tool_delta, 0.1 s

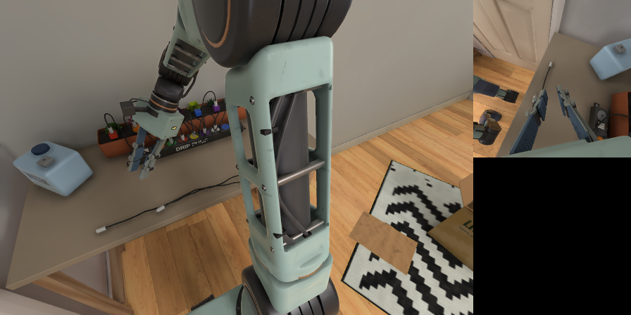R -257 420 374, -46 83 -32, -82 -26 50, 25. Base. Camera 1348, 0 71 70, 100 0 0

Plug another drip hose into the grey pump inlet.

R524505533496511513500 B500500500
